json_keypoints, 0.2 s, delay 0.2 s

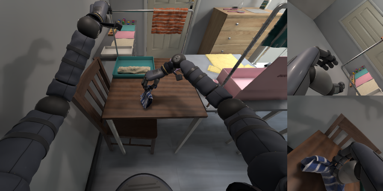R 592 -65 885, -1 24 -97, -4 97 24, 0, tips 17 44 122, 21 58 125, 4 56 125, -13 52 122, -27 54 110. L 807 118 1186, 82 -10 -56, -56 6 -83, 45, tips 15 -17 124, 21 -77 125, 4 -77 125, -12 -78 122, -28 -79 109. Base. Head -4 48. Camera 129 -5 1347, 67 -5 -74, -7 -100 0
{"right": {"points": [592.8, -94.2, 1001.1, 591.9, -75.1, 882.2, 591.1, -55.7, 887.0], "thumb": [16.5, 43.7, 122.0], "index": [21.0, 58.2, 125.2], "middle": [3.9, 56.3, 125.0], "ring": [-12.8, 51.7, 121.9], "little": [-27.3, 53.9, 109.5]}, "left": {"points": [708.3, 130.3, 1252.9, 789.0, 120.2, 1158.9, 825.0, 116.0, 1212.6], "thumb": [14.8, -16.9, 124.2], "index": [21.1, -76.6, 125.2], "middle": [4.4, -76.8, 125.5], "ring": [-12.4, -77.6, 121.7], "little": [-27.6, -78.9, 109.5]}, "base": [0.0, 0.0, 0.000], "head": [-0.071, 0.838]}

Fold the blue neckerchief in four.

{"right": {"points": [591.8, -86.5, 1034.3, 595.0, -66.8, 915.5, 598.1, -47.7, 920.5], "thumb": [17.5, 55.8, 116.8], "index": [20.5, 47.8, 121.5], "middle": [4.6, 52.1, 123.0], "ring": [-12.8, 52.1, 121.9], "little": [-27.4, 53.9, 109.5]}, "left": {"points": [708.2, 130.1, 1253.0, 788.8, 120.0, 1158.9, 824.9, 115.8, 1212.8], "thumb": [14.9, -16.8, 124.3], "index": [21.2, -76.7, 125.2], "middle": [4.4, -76.9, 125.5], "ring": [-12.4, -77.4, 121.6], "little": [-27.7, -78.8, 109.5]}}
